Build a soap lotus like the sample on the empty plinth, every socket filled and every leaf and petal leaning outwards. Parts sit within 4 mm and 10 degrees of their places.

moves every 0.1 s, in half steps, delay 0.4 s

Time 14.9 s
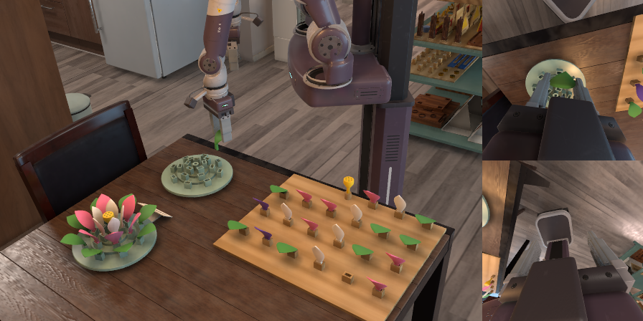C533 R481665659499600500500500600094e517550666 L471692581502600497550497413048e494570580

hold
hold
L502502500
L504506500
L504510500
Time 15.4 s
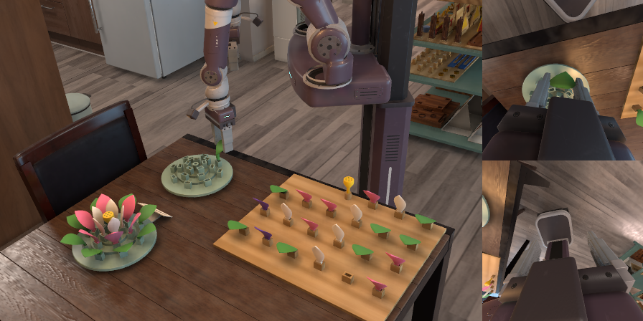C533 R481665659499600500500500600094e517550666 L470698581501600498549497413048e491574581

L502512500
L502514500
L502516500
L502514500
L502510500500498502500
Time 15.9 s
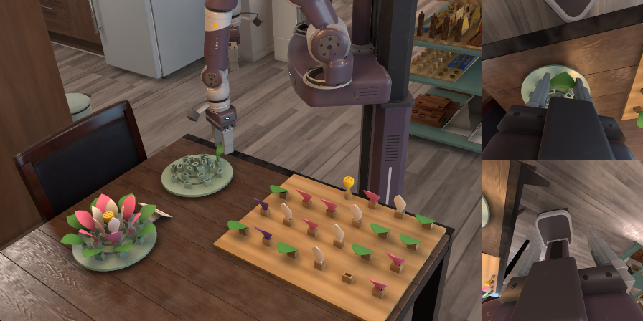C533 R481665659499600500500500600094e517550666 L471701581501600498550497413048e490576581

hold
L502500500500500500500
hold
hold
L502500500500500500510
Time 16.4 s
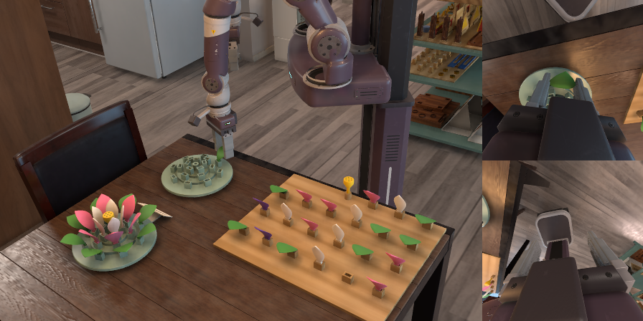C533 R481665659499600500500500600094e517550666 L471703581501600497550498414048e488579581

hold
hold
hold
hold
hold
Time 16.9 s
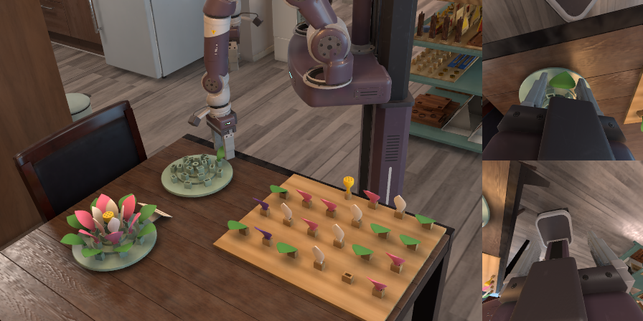C533 R481665659499600500500500600094e517550666 L471704581501600497550497413058e488579581

L502480500
L502460498
L505434490
L512420477500494500504
L525434450500470500500
L535462425500446500500
L541486414500430498500
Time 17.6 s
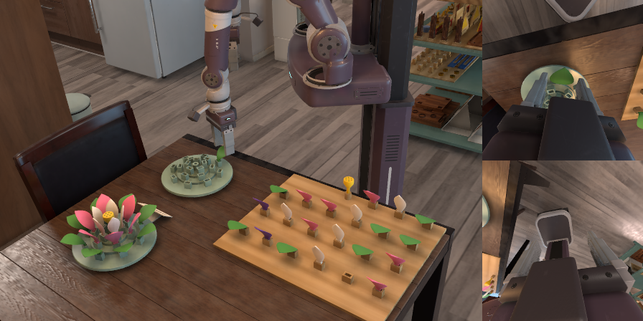C533 R481665659499600500500500600094e517550666 L471694580501600498550498414058e492572580

L543496414500424498500
L547500412498422498500
L553500407498422500500
L562498400498422500500
L572498397498424500500
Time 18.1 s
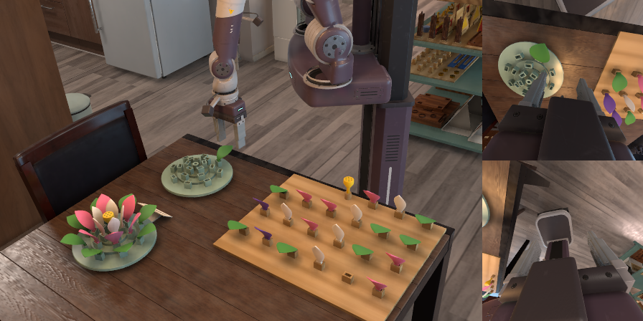C533 R481665659499600500500500600094e517550666 L479686562501600500584499446062e502564567

L580498399498430498500
L586498404498432498500
L593498409496436498500
L601500415496436498500
L606500424498438498500
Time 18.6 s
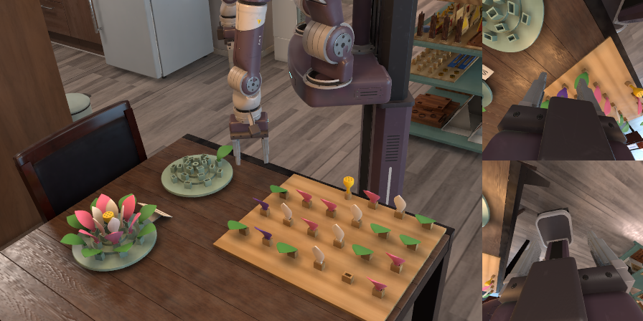C533 R481665659499600500500500600094e517550666 L496686536501600501599499511062e513563549

L609500430498438498500
L613498437496436498500
L616498443498432496500
L621498452498428496500
L623500458498426496500
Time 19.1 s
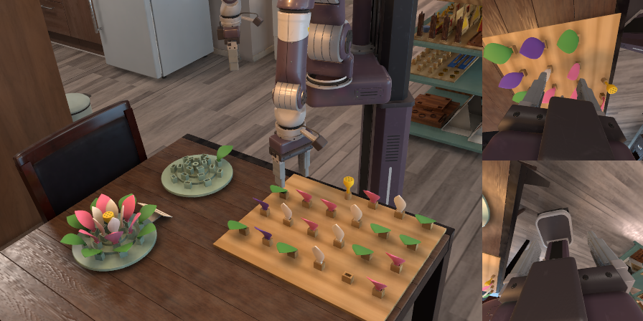C533 R481665659499600500500500600094e517550666 L525687512500600502573499568062e531564535

L618500465498424496500
L611500471498422496500
L603498478498422496500
L596498483498422496500
L588500486498422496500
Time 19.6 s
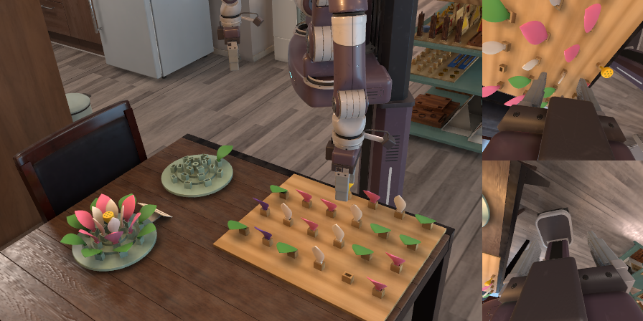C533 R481665659499600500500500600094e517550666 L553687501499600501522499597062e551566529

L582500488500422498500
L577498489500424498500
L575500491500428496500
L569510491498446496500
L559522492498466498500
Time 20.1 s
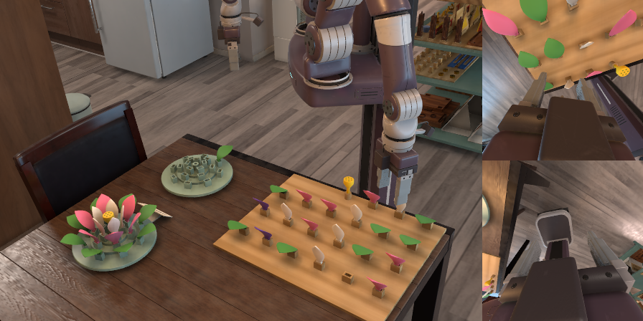C533 R481665659499600500500500600094e517550666 L577686496499600500453499588062e566569528

L535524495500484498500
L512520499500494498500
L502512502
hold
hold
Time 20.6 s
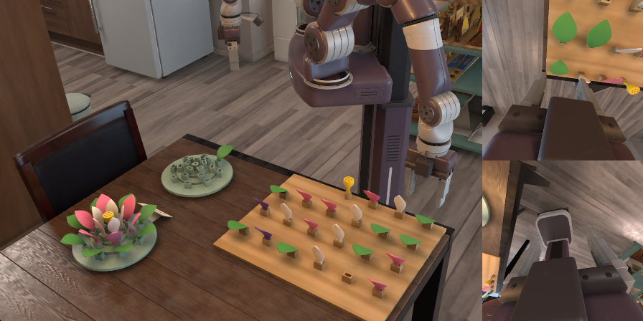C533 R481665659499600500500500600094e517550666 L593691493500600501421499562062e575574526

hold
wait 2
L498498502
hold
hold
L498498502
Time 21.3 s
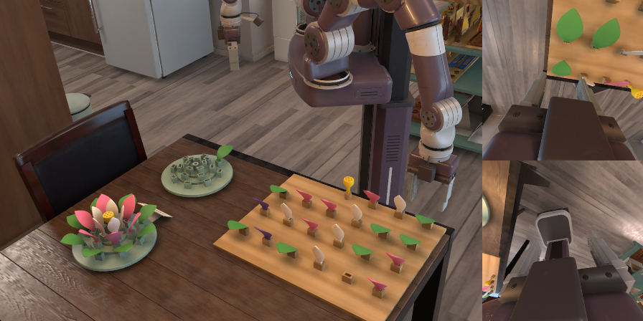C533 R481665659499600500500500600094e517550666 L593692493500600500421500561062e575575526

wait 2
L502514502498500500500
L504530500
L502542500498500500500
L500546500
L500542500
L500534502
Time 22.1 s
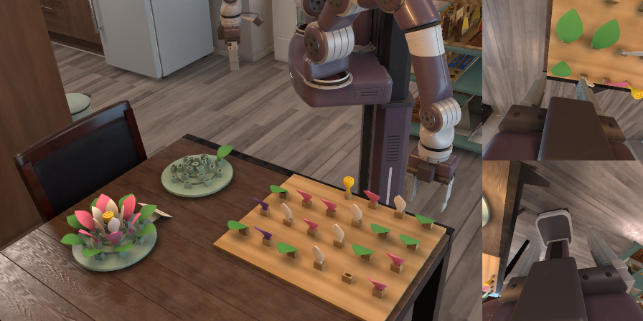C533 R481665659499600500500500600094e517550666 L593695493500600500421501561062e576578525

L500518502
hold
hold
L500496502500500500460
L500498502500500500460
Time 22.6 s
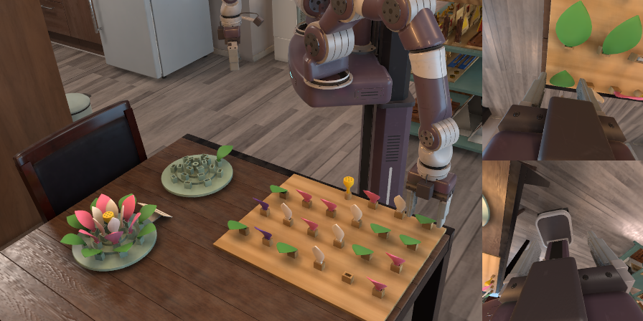C533 R481665659499600500500500600094e517550666 L593705493500600499421500562062e578585521

L500498502498500500460
L500498502500500500490
L500498502500500500490
L500498502500500500490
hold
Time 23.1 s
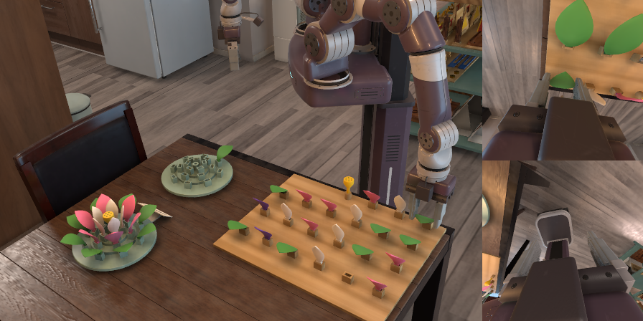C533 R481665659499600500500500600094e517550666 L593705493500600499421501562048e579585521

hold
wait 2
L500482502
L500462502
L500436502
L494416501
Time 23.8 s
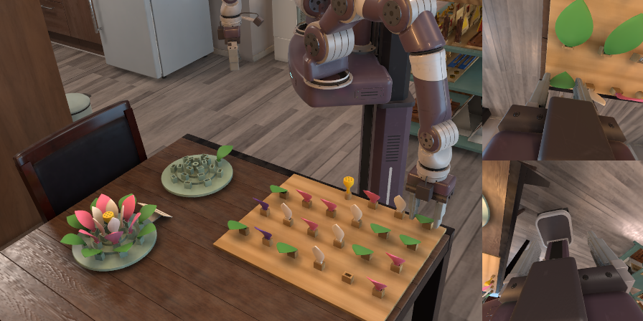C533 R481665659499600500500500600094e517550666 L593705493500600499421501562048e579585521

L473406507500506500500
L446410517502516500500
L415442524502540502500
L393480528502564502500
L381500529502576502500
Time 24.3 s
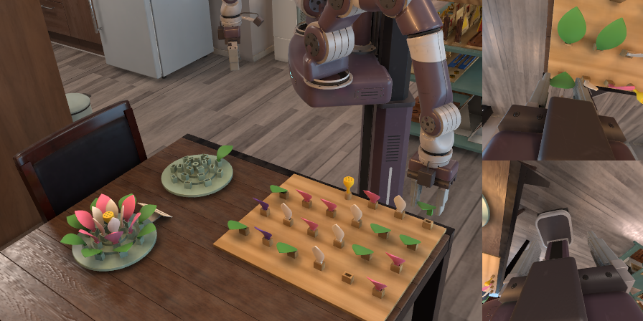C533 R481665659499600500500500600094e517550666 L591688494501600498422502563048e573572528

L376502530502576502500
L374500532502572504500
L372500538502568504500
L371500542500562504500
L375502546500558502500
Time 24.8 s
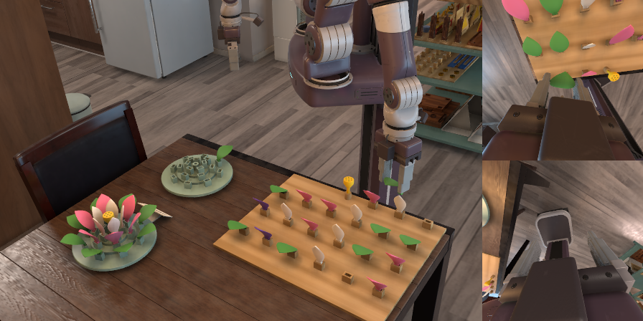C533 R481665659499600500500500600094e517550666 L568681499501600499459501591048e557562533

L379500550502554502500
L380500557502550504500
L381500565502546504500
L387500571502546502500
L392500578504546502500
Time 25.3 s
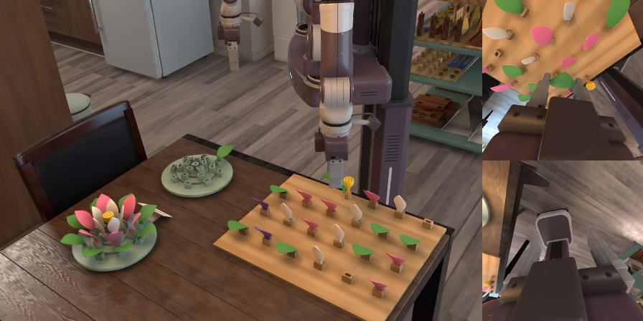C533 R481665659499600500500500600094e517550666 L531681510501600499519501598048e537560538

L395500584504544502500
L401500589504546502500
L406500595504548504500
L414500602504550504500
L419500605504552502500
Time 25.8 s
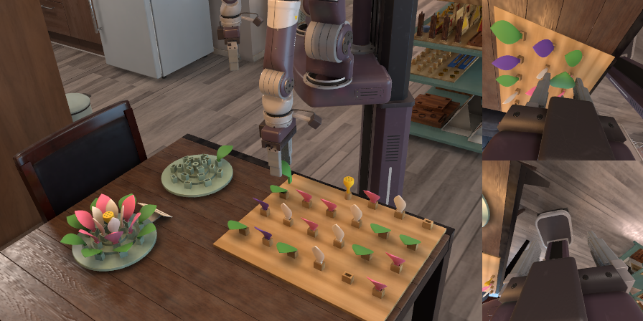C533 R481665659499600500500500600094e517550666 L501682529501600500557500582048e519560548

L423502609504556500500
L425502611504562500500
L431500612504570502500
L435500612504574502500
L437502610504574500500
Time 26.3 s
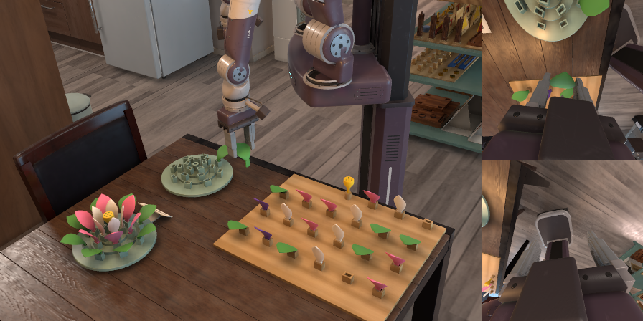C533 R481665659499600500500500600094e517550666 L481682553501600500585499552048e505561564

L440504603504570500500
L452514584504550500500
L464522561502528500500
L481524532
L495520512
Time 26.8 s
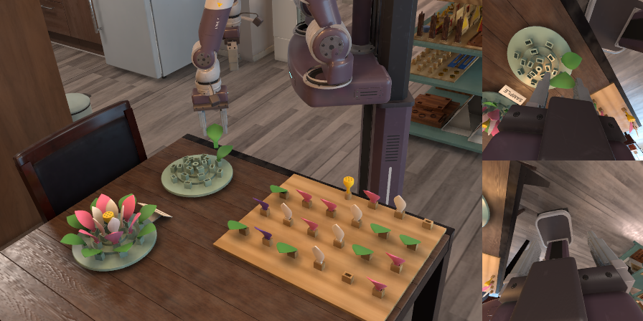C533 R481665659499600500500500600094e517550666 L461683584502600500599498485048e496566581

L502512502502500502500
hold
hold
hold
hold
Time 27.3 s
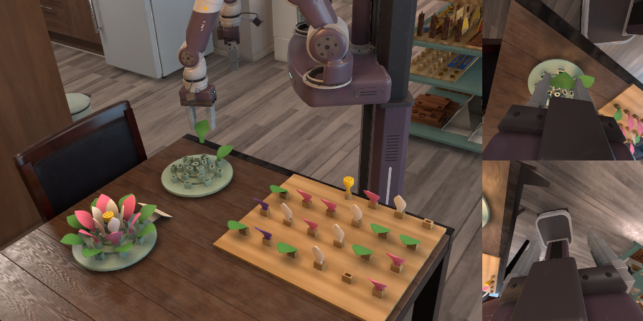C533 R481665659499600500500500600094e517550666 L456688592502600501596498473048e491571586

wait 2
L504500500
hold
L502498500
hold
L502500500
L504510500498502500500
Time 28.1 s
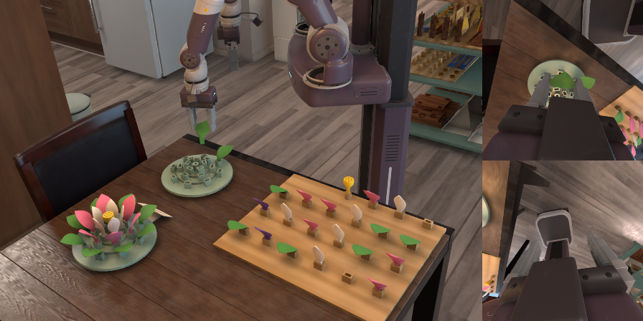C533 R481665659499600500500500600094e517550666 L456688592501600501596499473048e491571586

L504522500496504498500
L502532500
L502536500
L502528500
L502516500
L502506500
hold
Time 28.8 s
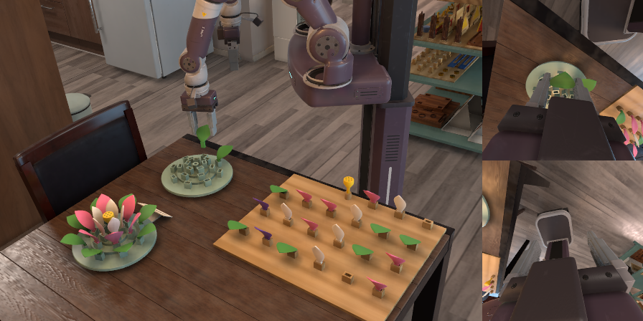C533 R481665659499600500500500600094e517550666 L457694592503600499596497472048e488576587

hold
L502504500
L502508498500500502500
L502510498
L502512500
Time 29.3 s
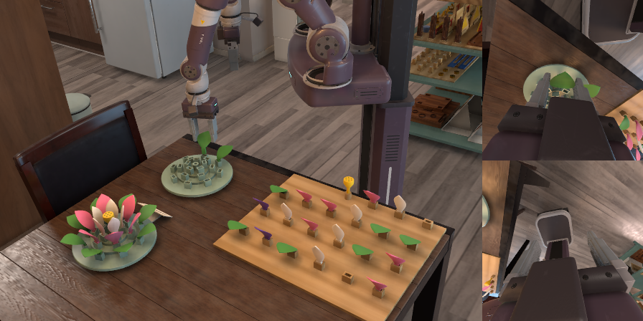C533 R481665659499600500500500600094e517550666 L457697593502600499596498472048e487578587

L500514500
L500516500
L500514500
L502510500
hold
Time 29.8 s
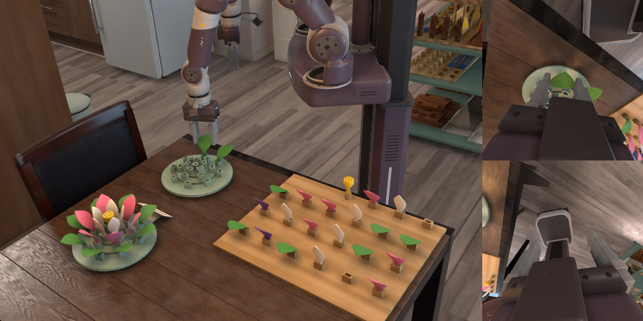C533 R481665659499600500500500600094e517550666 L457701592502600499596498472048e485581587

hold
L502500500500500500510
hold
hold
hold
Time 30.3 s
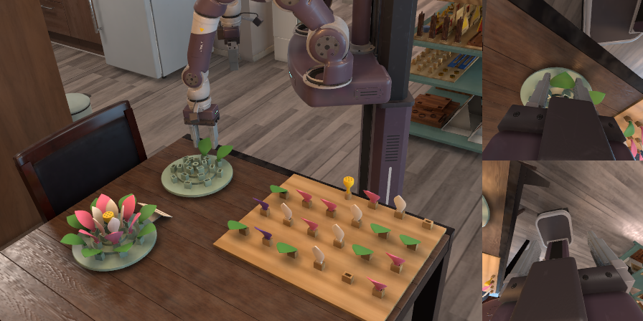C533 R481665659499600500500500600094e517550666 L456703592502600499596498472048e484582588

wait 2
L502482500
L502462498
L509436489
L519420474500494500505
L538436443500474500500
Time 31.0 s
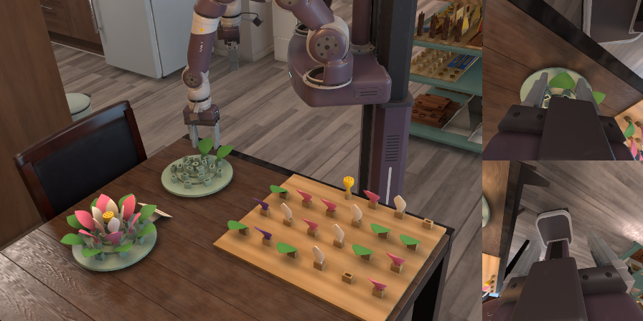C533 R481665659499600500500500600094e517550666 L457703592502600499596498472058e485582588

L557466413500452498500
L564488400500436498500
L564496400498428498500
L568498398498424500500
L571498394498426500500
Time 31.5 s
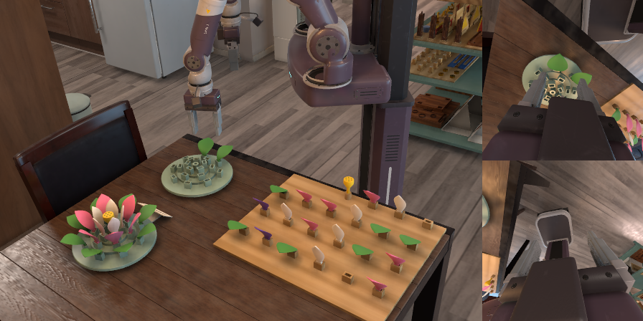C533 R481665659499600500500500600094e517550666 L462688584501600500599499484063e495568579

L575500395498428498500
L576500397498432498500
L582500400496436498500
L586500404496436498500
L589498408496438498500
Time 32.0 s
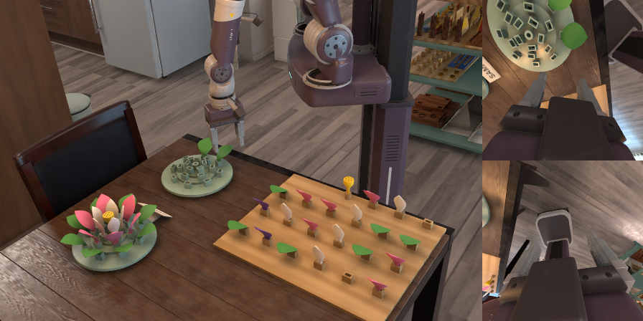C533 R481665659499600500500500600094e517550666 L479687556501600502588499547063e504564561

L593498411498440498500
L597498415498440498500
L601500417496438498500
L604500422496436498500
L608500428498434498500
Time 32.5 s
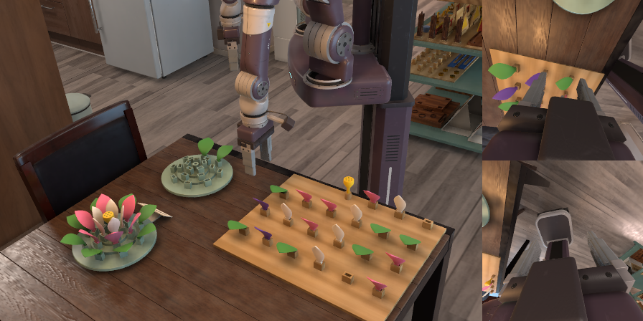C533 R481665659499600500500500600094e517550666 L503687528500600502543498590063e518563544

L611498433498432496500
L611498434498428496500
L609500438498424496500
L608500442498424496500
L606500442498428496500
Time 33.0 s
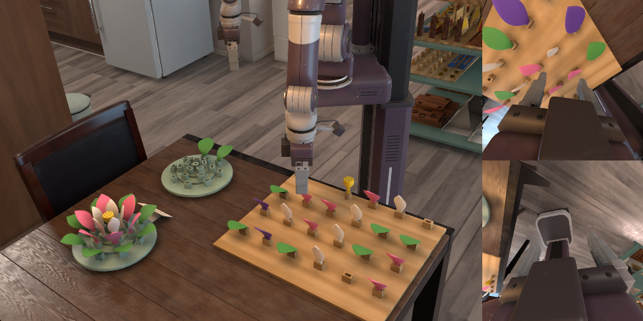C533 R481665659499600500500500600094e517550666 L527687509499600502492498600063e537565532

L602502446498436496500
L583510454498454496500
L561520468498476498500
L534524481498490498500
L513520495
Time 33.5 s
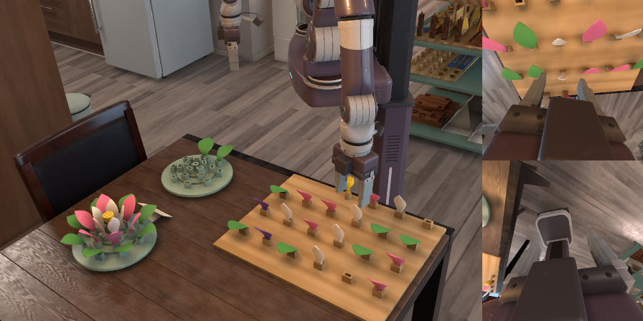C533 R481665659499600500500500600094e517550666 L558687491499600501428499570063e554569525

L502512500
hold
hold
L500498502
hold
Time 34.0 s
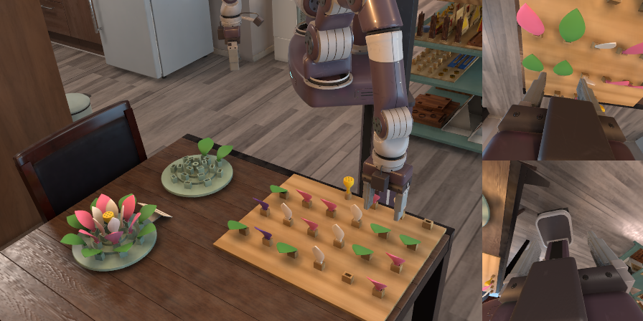C533 R481665659499600500500500600094e517550666 L566692487500600500421500561063e559574521

hold
hold
L498498504
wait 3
L498512502498500500500
L498528502
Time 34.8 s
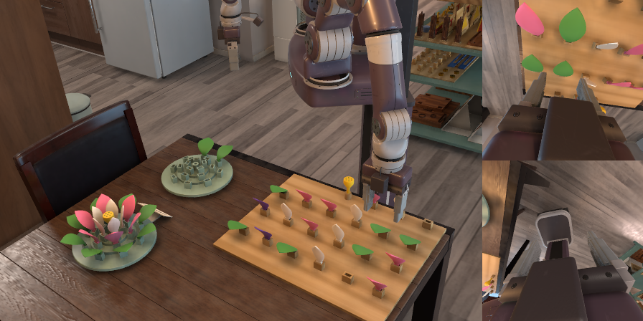C533 R481665659499600500500500600094e517550666 L566692487500600500421500561063e559574521

L498542502498500500500
L498546504
L498542504
L500532502
L500518502
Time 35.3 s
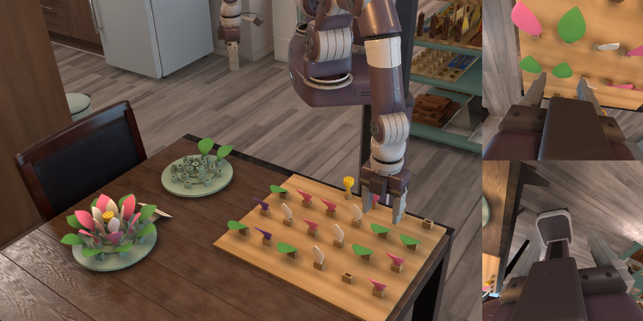C533 R481665659499600500500500600094e517550666 L565696487500600499421500561063e559578518

hold
L500498502
L500496502498500500460
L500498502498500500460
L500498502500500500460
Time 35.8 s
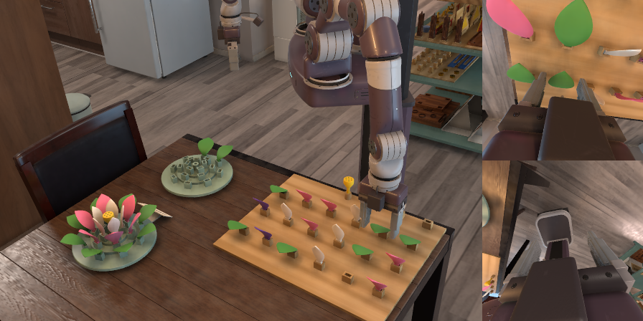C533 R481665659499600500500500600094e517550666 L565705487500600499421501561063e560584515

L500500504500500500490
L500500504500500500490
L500498504500500500490
hold
L500500502502500500500
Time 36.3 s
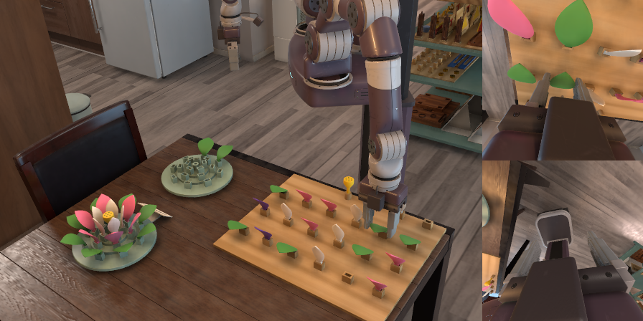C533 R481665659499600500500500600094e517550666 L565705487500600498421502561048e560584516

hold
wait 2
L500482504
L500462504
L500436502
L498418504
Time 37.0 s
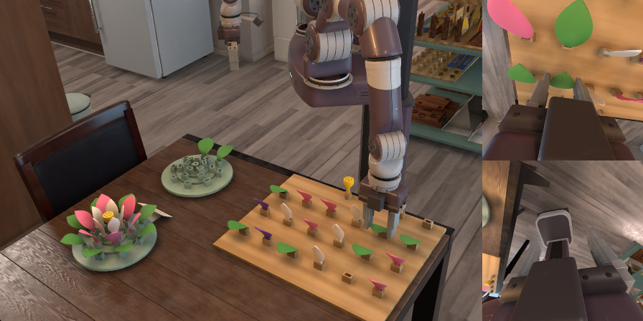C533 R481665659499600500500500600094e517550666 L565705487500600499421501561048e560584515

L479408514500502500500
L455410530500508500500
L423440547502520500500
L400476561502534502500
L389496567502546502500
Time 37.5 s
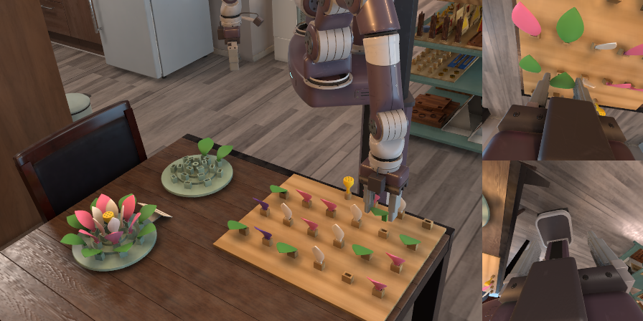C533 R481665659499600500500500600094e517550666 L563688488500600498421502562048e557571524

L389500569502550502500
L389500569502552502500
L391500570502550504500
L390500572504548504500
L392500574504548504500
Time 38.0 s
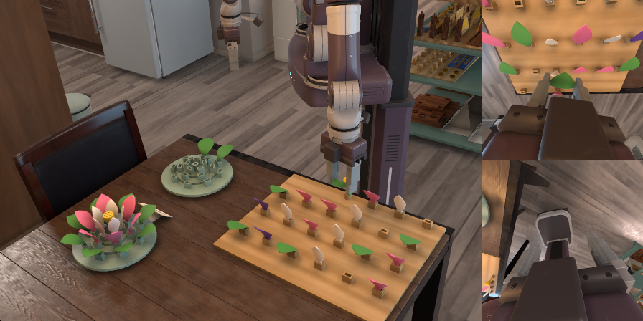C533 R481665659499600501500499600094e517550666 L536681505501600498448502585048e542561535

L392500576502548502500
L394500578502546502500
L397500582504546504500
L399500585504546504500
L401500585504546504500
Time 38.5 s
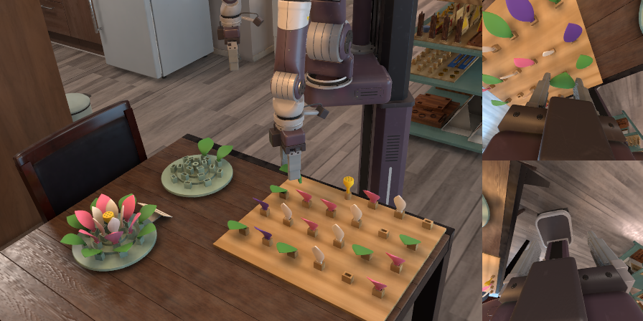C533 R481665659499600501500499600094e517550666 L507682524500600499489501599048e525560544

L403500589504546502500
L405500591504548502500
L406500593504550502500
L406500593504550502500
L408500594504552502500
